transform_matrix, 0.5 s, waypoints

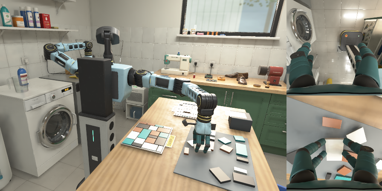R -251 -654 41, 0 0 -100, 97 24 0, 40, tips 19 -27 130, 19 29 131, -19 28 131, -19 -28 131. L 297 350 200, 0 1 -100, 0 -100 -1, 112, tips 19 66 131, 19 -66 131, -19 -66 131, -19 66 131. Base. Camera -1010 -650 522, 89 33 -32, 36 -93 3
right matrix: -0.244 0.970 0.000 -0.251 0.970 0.244 -0.001 -0.654 -0.001 0.000 -1.000 0.041; gripper: 0.040; thumb: 0.019 -0.027 0.130; index: 0.019 0.029 0.131; middle: -0.019 0.028 0.131; ring: -0.019 -0.028 0.131
left matrix: 1.000 0.004 -0.004 0.297 0.004 -1.000 0.009 0.350 -0.004 -0.009 -1.000 0.200; gripper: 0.112; thumb: 0.019 0.066 0.131; index: 0.019 -0.066 0.131; middle: -0.019 -0.066 0.131; ring: -0.019 0.066 0.131
base: 0.000 0.000 0.000

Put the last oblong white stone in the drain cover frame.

right matrix: -0.167 0.986 0.018 -0.061 0.986 0.167 0.003 -0.609 0.000 0.018 -1.000 0.061; gripper: 0.025; thumb: 0.019 -0.013 0.126; index: 0.019 0.004 0.122; middle: -0.019 0.004 0.123; ring: -0.019 -0.004 0.123
left matrix: 1.000 0.004 -0.005 0.299 0.004 -1.000 0.008 0.350 -0.005 -0.008 -1.000 0.199
